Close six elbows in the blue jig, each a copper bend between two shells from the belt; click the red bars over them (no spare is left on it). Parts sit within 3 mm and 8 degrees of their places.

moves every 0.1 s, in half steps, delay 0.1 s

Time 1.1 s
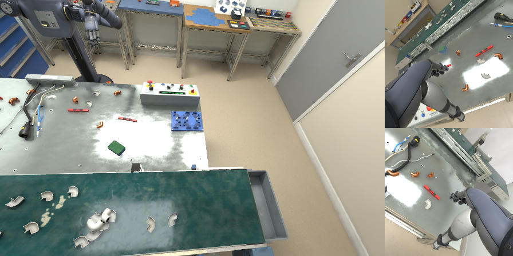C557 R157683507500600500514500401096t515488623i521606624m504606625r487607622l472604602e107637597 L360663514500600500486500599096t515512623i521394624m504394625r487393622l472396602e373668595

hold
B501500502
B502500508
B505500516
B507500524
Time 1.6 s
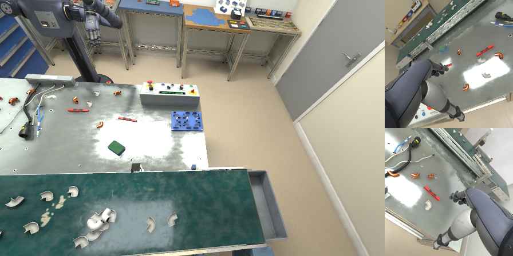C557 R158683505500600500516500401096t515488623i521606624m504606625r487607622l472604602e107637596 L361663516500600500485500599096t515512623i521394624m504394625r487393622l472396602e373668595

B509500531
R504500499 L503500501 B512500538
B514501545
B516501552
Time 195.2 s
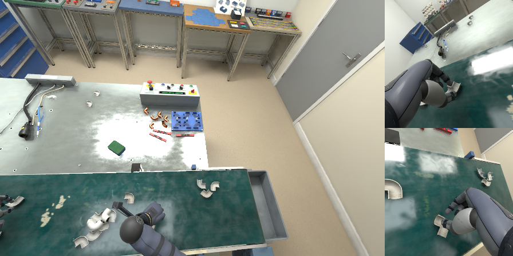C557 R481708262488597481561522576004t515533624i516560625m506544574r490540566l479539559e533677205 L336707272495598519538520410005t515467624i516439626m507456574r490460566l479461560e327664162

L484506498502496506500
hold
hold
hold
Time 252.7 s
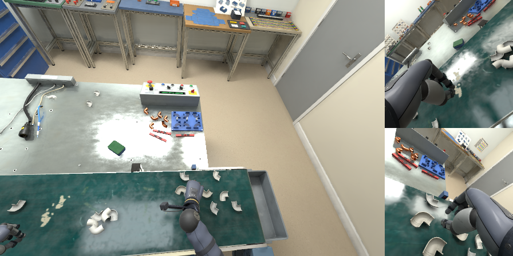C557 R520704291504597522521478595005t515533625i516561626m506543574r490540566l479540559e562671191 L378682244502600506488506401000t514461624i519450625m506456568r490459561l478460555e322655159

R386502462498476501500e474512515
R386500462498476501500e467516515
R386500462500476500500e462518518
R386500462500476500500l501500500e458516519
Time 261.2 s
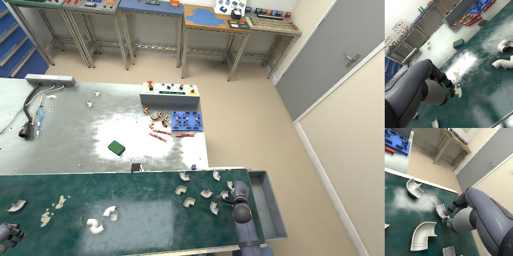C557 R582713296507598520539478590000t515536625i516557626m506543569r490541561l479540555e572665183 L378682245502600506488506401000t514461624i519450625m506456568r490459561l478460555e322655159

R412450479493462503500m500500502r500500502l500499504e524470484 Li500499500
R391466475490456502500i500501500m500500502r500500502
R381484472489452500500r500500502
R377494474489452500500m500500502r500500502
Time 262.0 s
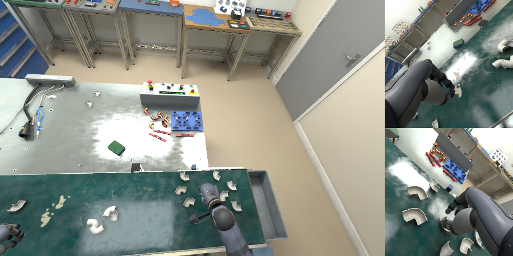C557 R535704284498600508476492597005t515533625i516561625m507543574r490540566l479539559e575660183 L378682244502600506488506401000t514461624i518450625m506456568r490459561l478460555e322655159

R377500472490452496500e468504539
R377498474490452496500e463502543
R377498472491454495500e456506546 Li500498500
R377500472493454494500e449508549 Li500498500
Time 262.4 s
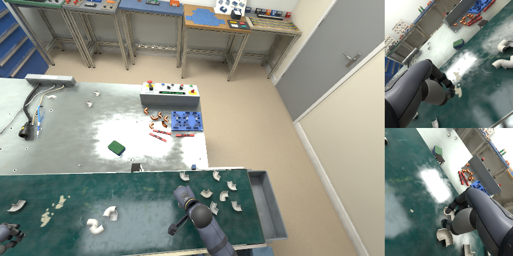C557 R508704278501600500443501582005t515533625i516561625m507543574r490540566l479539559e568662191 L378682244502600506488506401000t514461624i518450625m506456568r490459561l478460555e322655159

R378500471493454492500 Li500498500
R378500471493454492500 Li500498500
R377498472494454491500 Li500498500
R376500470494454491500 Li500498500
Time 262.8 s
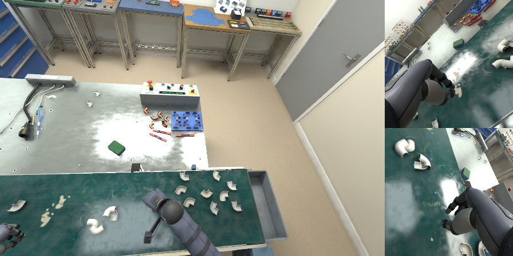C557 R481704271508600496418509557005t515533625i516561625m507543574r490540566l479539559e554663203 L378682244502600506488506401000t514461624i519450625m506456568r490459561l478460555e322655159

R376500470496454491500 Li500498500
R378504470498454490500 Li500498500
R380506471498456490500 Li500498500
R391510475499460492500e404486528 Li500498500
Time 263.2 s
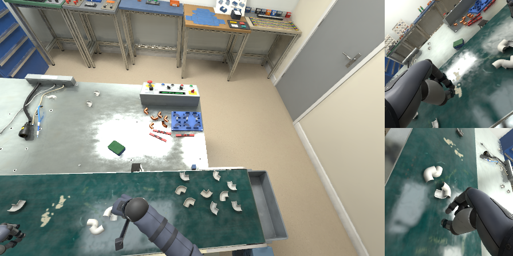C557 R454704264517599498405517524005t515533625i516561625m507543574r490540566l479539559e534663213 L378682244502600506488506401000t514461624i519450625m506456568r490459561l478460555e322655159

R407514477500464494500 Li500498500
R437512482500474496500 Li500498500
R463508489501486497500 Li500498500
R485504495500494500500 Li500498500
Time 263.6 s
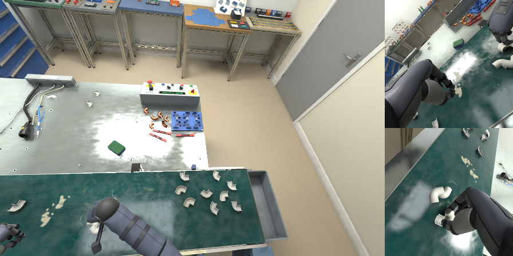C557 R436707260522597502403522501005t515533625i516561625m507543574r490540566l479539559e515661217 L378683244502600506488506401000t514461624i519450625m506456568r490459561l478460555e322655159

Li500498500
R500500500 Li500498500
Li500498500
R501500502 Li500498500
R506504504500506500500 Li500498500
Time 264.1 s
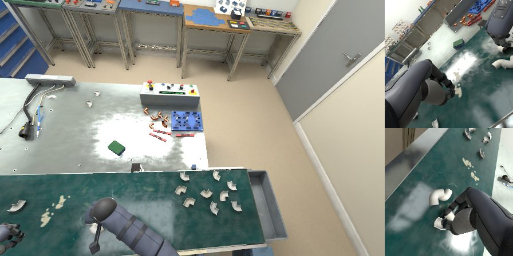C557 R435707260522597502402522500005t515533625i516561625m507543574r490540566l479539559e513661218 L378682244502600506488506401000t514461624i519450625m506456568r490459561l478460555e322655159

R511512506500512500500 Li500498500
R508528503 Li500498500
R504540500 Li500498500
R500536500500502500500 Li500498500
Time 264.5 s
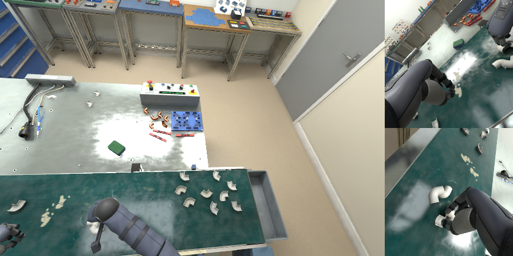C557 R436710261522598501403522505005t515533625i516561625m507543574r490540566l479539559e514662217 L378682244502600506488506401000t514461624i519450625m506456568r490459561l478460555e322655159

R500524500 Li500498500
R500516500 Li500498500
R502510499t500505500i500496500 Li500498500
R500506500t500506500i500495500 Li500498500
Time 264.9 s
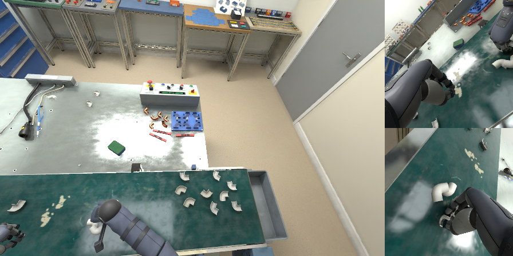C557 R436717261522597501403522506005t515533625i516561625m507543574r490540566l479539559e513665216 L378682244502600506488506401000t514461624i519450625m506456568r490459561l478460555e322655159

R500504500t500506500i500495500 Li500498500
Rt500505500i500495500 Li500498500
Rt500505500i501495500 Li500498500
Rt500502500 Li500498500
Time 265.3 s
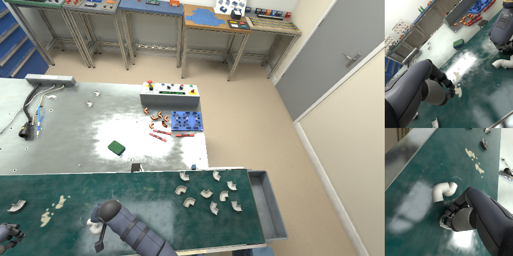C557 R436717261522598501403522506000t515540625i516555626m507543574r490540566l479539559e513666216 L378682244502600506488506401000t514461624i519450625m506456568r490459561l478460555e322655159

Rt501505498i501496498m500500498r500500499l500500499 Li500498500
R507502501m500500497r500500497l500500498
R513500506t501507498i501495498m500500497l501500497
R522500511m500500497r500500497
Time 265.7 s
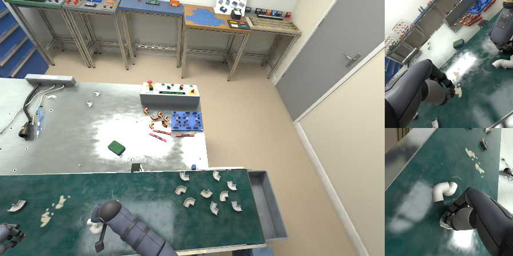C557 R437717261522598501403522506000t515541625i517554625m507544573r490540564l478539558e513666216 L378682244502600506488506401000t514461624i519450625m506456568r490459561l478460555e322655159

R528498515
R533498517
R535494518m500500498r500501499l500501499
R527474513500504500500
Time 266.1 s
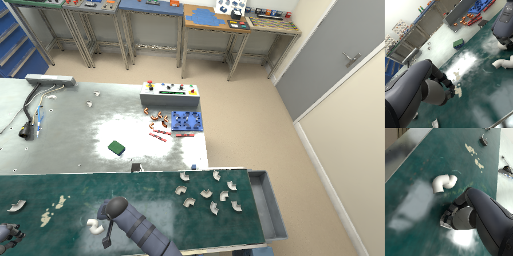C557 R442717264522597501403522506000t515542625i517555626m507544570r490540562l479539556e516665215 L378682244502600506488506401000t514461624i519450625m506456568r490459561l478460555e322655159

R523454504500514500500
R551452499500538500500e563482496
R591462500500560500500
R613476502500570500500
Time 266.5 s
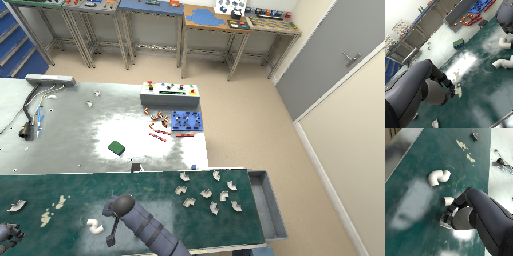C557 R450709265522597498404522520000t515542625i517555626m507544568r490541561l479540555e525662215 L377683245502600506488506401000t514461624i519450625m506456568r490459561l478460555e322655159

R618488500500572500500
R617494500500572500500
R615498501497572499500
R616500499497572499500
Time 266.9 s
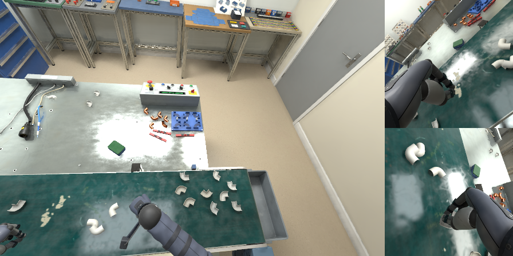C557 R476706265517598487429521567000t515542625i517555626m507544568r490541561l479540555e548662207 L378682245502600506488506401000t514461624i519450625m506456568r490459561l478460555e322655159

R618500500500572500500
R618500500500572500500e562486456
R618500500499572498500
R618500500499572498500
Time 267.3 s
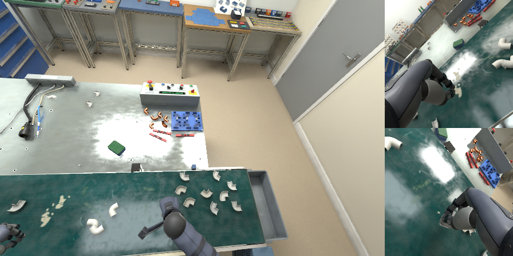C557 R502706265507598480475522594000t515542625i517555626m507544568r490541561l479540555e563661197 L378682244502600506488506401000t514461624i519450625m506456568r490459561l478460555e322655158

R618500498500574500500
R618500498500574500500
R618500498500572500500
R618502498497572499500
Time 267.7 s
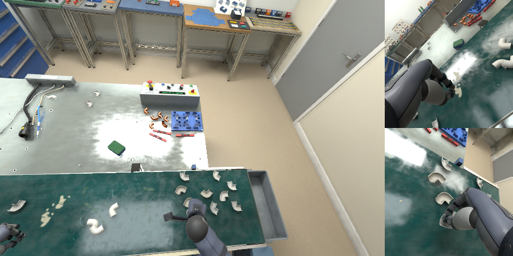C557 R528706265495598479529522593000t515542625i517555626m507544568r490541561l479540555e572659187 L378682244502600506488506401000t514461624i519450625m506456568r490459561l478460555e322655159

R618500498499572498500e520484479
R618500498500572500500
R617502496500572500500
R617508496499570498500
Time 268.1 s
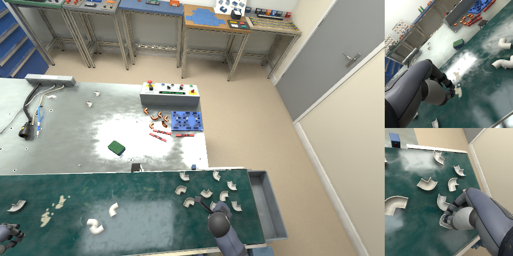C557 R554706265484597485574522563000t515542625i517555626m507544568r490541561l479540555e577656182 L378682245502600506488506401000t514461624i519450625m506456568r490459561l478460555e322655158

R613512497499570498500
R601518498500564500500
R584520499500554500500
R559516498499538498500
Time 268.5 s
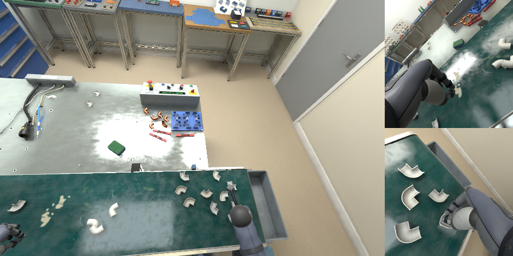C557 R578709264477597495596523517000t515542625i517555626m507544568r490541561l479540555e577656182 L378682244502600506488506401000t514461624i519450625m506456568r490459561l478460555e322655158

R534510499499524498500
R514506498
hold
R500500500501500497500
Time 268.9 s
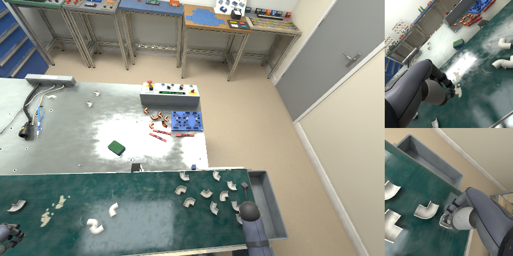C557 R587711264477597499597523497000t515542625i517555626m507544568r490541561l479540555e575657184 L378682244502600506488506401000t514461624i519450625m506456568r490459561l478460555e322655158

R500500500
hold
hold
R500510500
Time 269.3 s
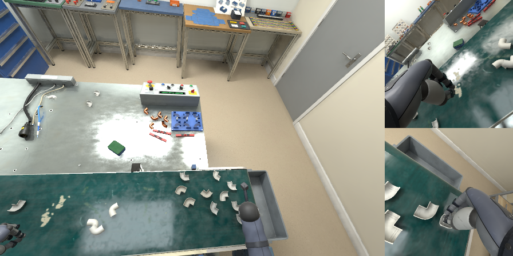C557 R587711264478598499598522497000t515542625i517555626m507544568r490541561l479540555e575657184 L378682244502600506488506401000t514461624i519450625m506456568r490459561l478460555e322655158

R500520500
R500522500e501500502
R500518500
R500512500
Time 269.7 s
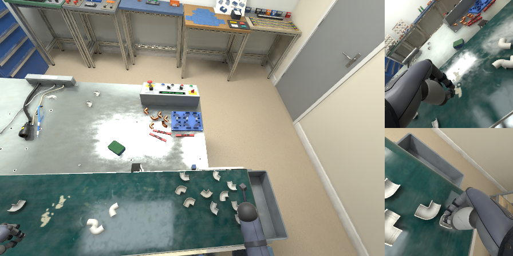C557 R588715264478598499598522497000t515542625i517555626m507544568r490541561l479540555e575658184 L378683244502600506488506401000t514461624i519450625m506456568r490459561l478460555e322655159

R499510498t501504499i500495499
R500506500t500501500i500498500
R500504500t500499500i500501500
Rt500498500i500502500
